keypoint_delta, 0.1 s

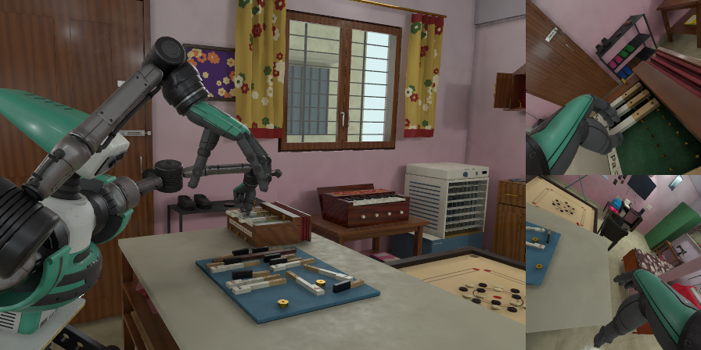R -56 108 699, 0 100 0, 100 0 1, 96, tips 15 -12 123, 21 106 124, 4 106 125, -13 107 122, -28 104 102. L -59 372 1656, -6 100 2, 40 4 -91, 19, tips 15 -30 125, 24 -64 126, 7 -63 125, -10 -42 59, -21 -40 54. Base. Camera 466, 0 13 99, 100 -2 0

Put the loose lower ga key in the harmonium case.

R500500500 L499488500503500497499499505t500500500i500500500m500498500r500500500l500500500 B500500500
